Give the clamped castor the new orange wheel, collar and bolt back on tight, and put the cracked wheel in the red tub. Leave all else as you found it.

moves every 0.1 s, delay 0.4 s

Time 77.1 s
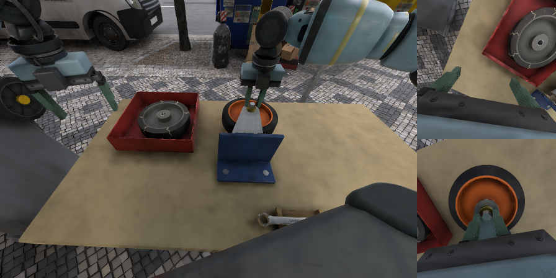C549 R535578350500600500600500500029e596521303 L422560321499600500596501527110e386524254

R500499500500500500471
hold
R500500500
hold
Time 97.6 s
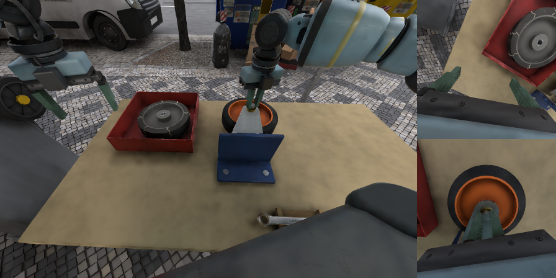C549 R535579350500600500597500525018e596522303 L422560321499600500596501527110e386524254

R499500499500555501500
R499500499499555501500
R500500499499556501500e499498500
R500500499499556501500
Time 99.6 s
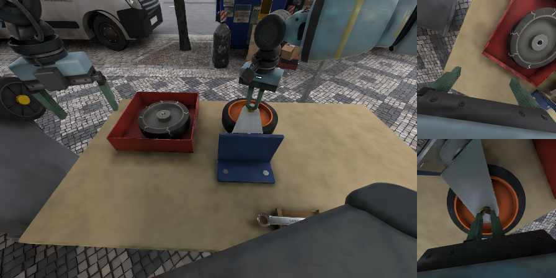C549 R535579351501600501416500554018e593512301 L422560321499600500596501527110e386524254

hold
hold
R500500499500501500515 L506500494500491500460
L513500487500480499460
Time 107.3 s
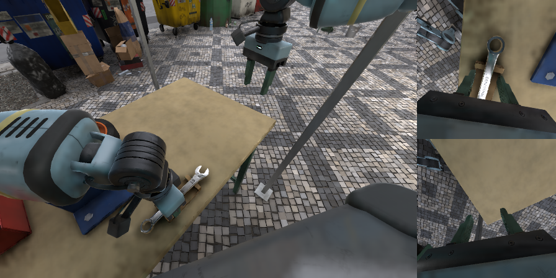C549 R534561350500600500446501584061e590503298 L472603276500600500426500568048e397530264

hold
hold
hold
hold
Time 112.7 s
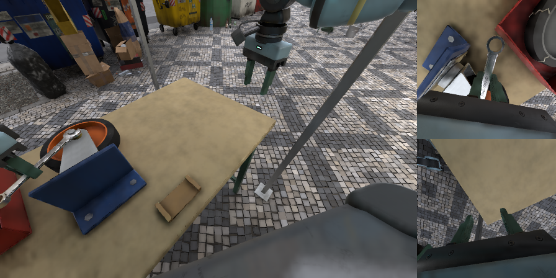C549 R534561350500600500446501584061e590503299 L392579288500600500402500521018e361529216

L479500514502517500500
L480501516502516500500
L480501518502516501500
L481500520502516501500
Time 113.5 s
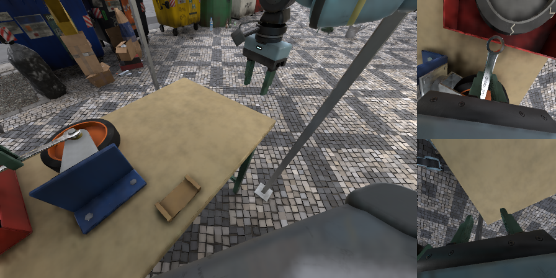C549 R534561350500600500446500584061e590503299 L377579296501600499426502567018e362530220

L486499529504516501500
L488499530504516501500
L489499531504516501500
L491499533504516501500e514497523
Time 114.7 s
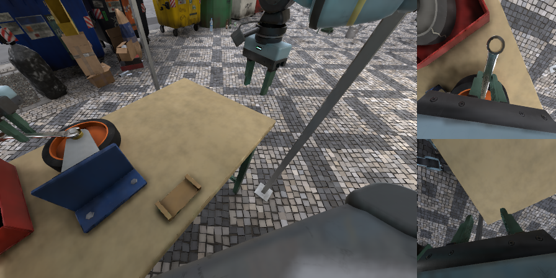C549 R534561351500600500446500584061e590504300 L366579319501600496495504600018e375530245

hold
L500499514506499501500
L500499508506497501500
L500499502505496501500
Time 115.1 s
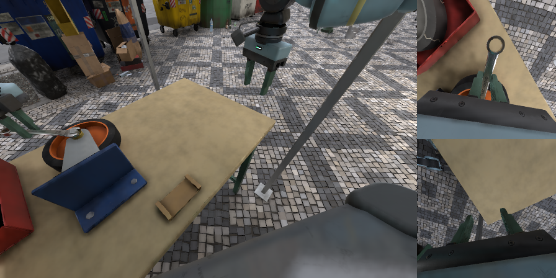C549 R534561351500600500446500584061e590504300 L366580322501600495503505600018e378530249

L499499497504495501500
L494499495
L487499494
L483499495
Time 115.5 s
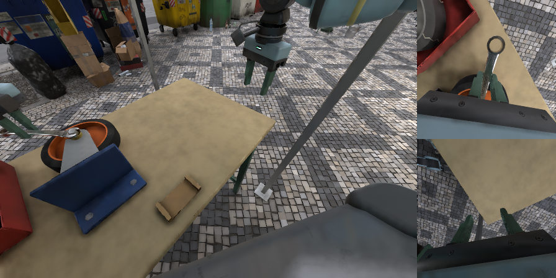C549 R534561350500600500446500584061e590504299 L366579320501600498502502600018e376530246

L484500496
L491500497
hold
hold
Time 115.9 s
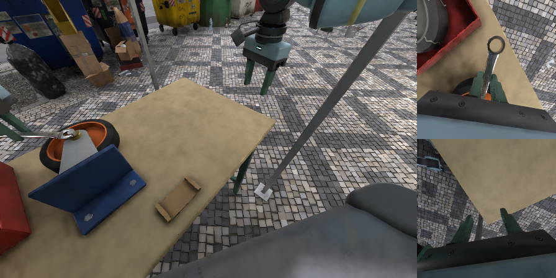C549 R534562350500600500446501584061e590503299 L362579318500600500499500600018e373530241

L500499500
L499497500
L498487499
L498477498500499499500
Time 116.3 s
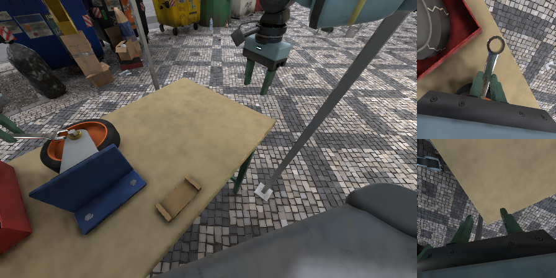C549 R534562350500600500446501584061e590503299 L359579317500600501498499600018e372530240

L504474495500498499500
L514478492500496500500
L528487489500493500500
L540495486500491499500e491493484
L548499484499490499500
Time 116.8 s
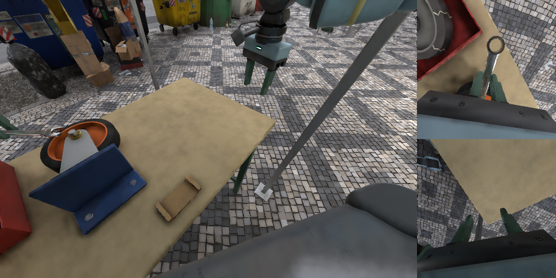C549 R534562350500600500446501584061e590503299 L358574317500600501498499600018e373528240

L552499482499489499500
L553499482500489499500
L552500482500488499500
L553500483499488499500
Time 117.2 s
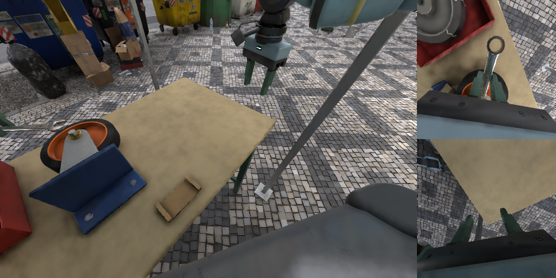C549 R534562350500600499446501584061e591503299 L369568312500600501488499599018e370525234

L553499483499489499500
L553499483500489499500e505493506
L552499483500489500500e507490508
L552499483500489500500e509491512
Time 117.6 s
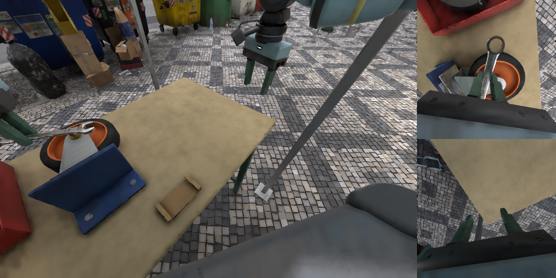C549 R534561350500600500446501584061e590503299 L392568304500600501471499596018e368523230

L553500483500489499500e512490515
L552500483500488499500e514490517
L552499483500488499500e517488519
L552499483500489499500e521488522
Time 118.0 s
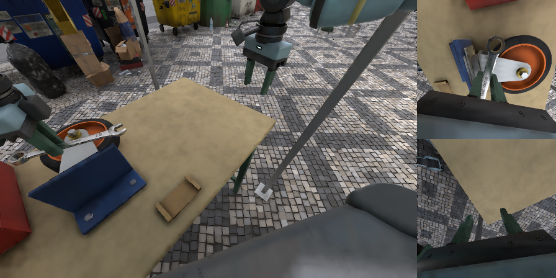C549 R534561350500600499446501584061e590503298 L414567296500600500455499589018e370520232

L552501483500489499500e524487523
L550506484500490499500e526490524
L547512484500492500500e528493525
L542520486499494500500e528498525
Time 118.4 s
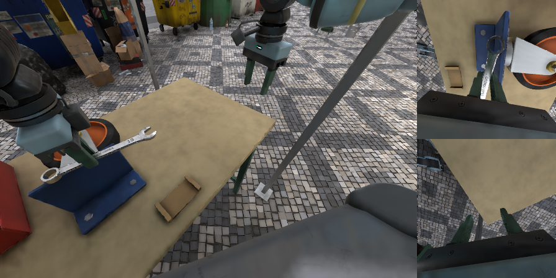C549 R534561350500600499446501584061e590503298 L437568288500600501440499580018e376516240

L536525488500496499500e527503523
L527524491e520507518
L517518494e514506512
L508509497
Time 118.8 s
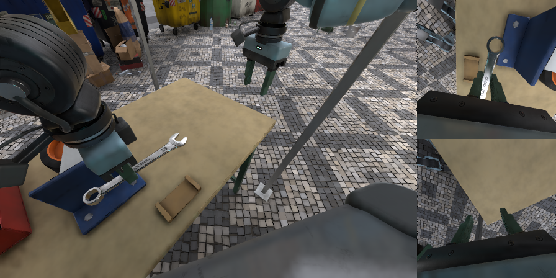C549 R534562350501600499446501584061e590503299 L459571281500600501429499571018e387511251

hold
hold
L499511501500500500500
L499524501
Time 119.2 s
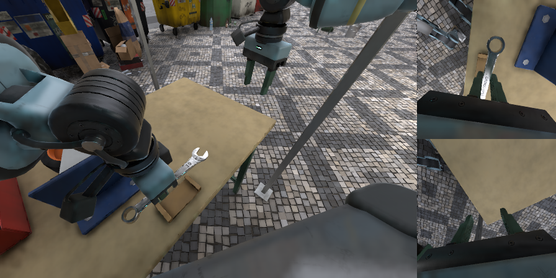C549 R534561350500600499446501584061e590503298 L472581276500600500427500568018e396513259

L498533501
L498536502500501500500
L499531501e503514506
L500522500
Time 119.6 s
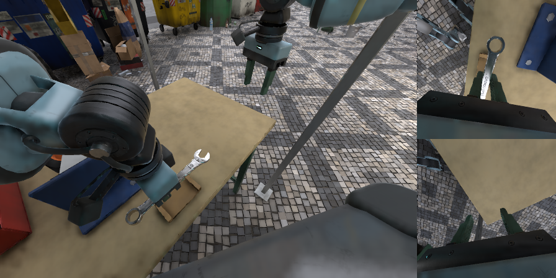C549 R534561350500600500446501584061e590503299 L472583276500600500427500568018e397514260

L500515500
L500511499500500500500
L500505500
L500502500500500500528
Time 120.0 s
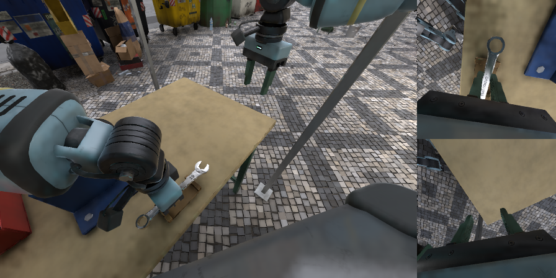C549 R534561350500600500446501584061e591503298 L472598277500600500427500569018e398522263

hold
hold
hold
hold
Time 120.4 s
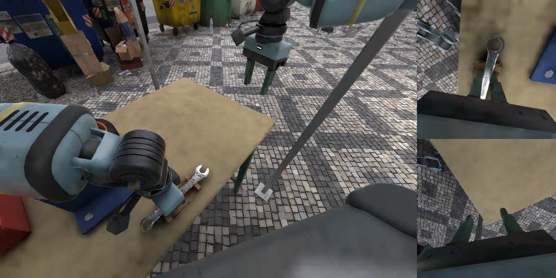C549 R534561350500600500446501584061e590503298 L472603277500600500427500569018e398525264

hold
hold
hold
L500489500
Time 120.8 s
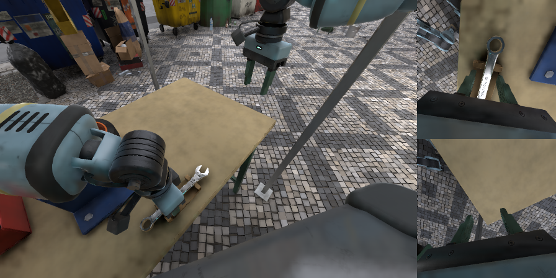C549 R534561350500600500446501584061e590503299 L472603277500600500427500569046e398525264

L500476500500500500514
L499465497
L497459492
L494458484
L491460477e488473480
L487462475e485476477
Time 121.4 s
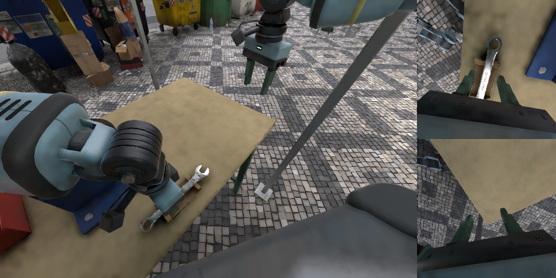C549 R534561350500600500446501584061e590503299 L471596277500600500427500569057e397522263

L484466477e482483476
L476473486
L469478496
L465485506
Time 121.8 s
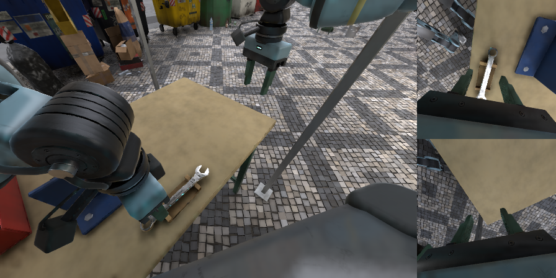C549 R534561350500600499446501584061e590503298 L468578269500600500427500569060e393512256

L464491512
L470494512
L480496508
L490498504
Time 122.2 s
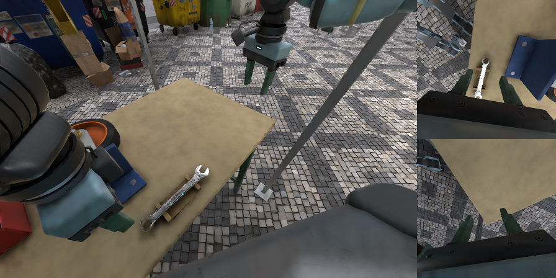C549 R534562350500600500446501584061e590503299 L457567265500600500427500569060e383508244

hold
hold
hold
hold
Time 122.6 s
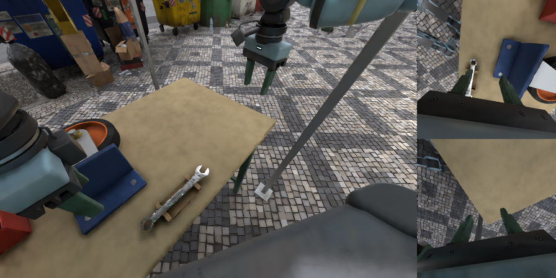C549 R534562350500600500446501584061e591503299 L445564269500600500427500569060e375512236

hold
hold
hold
hold
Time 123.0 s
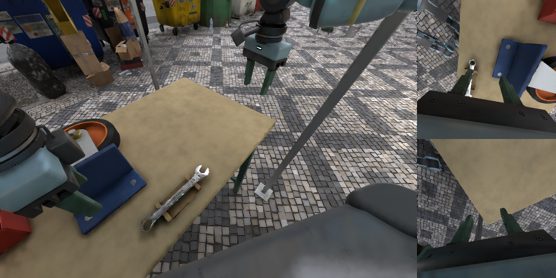C549 R534562350500600500446501584061e590503299 L445564269500600500427500569060e375512236

hold
hold
hold
hold
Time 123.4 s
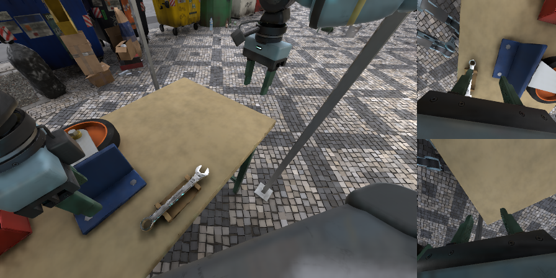C549 R534562350500600500446501584061e590503299 L445564269500600500427500569060e375512236

done
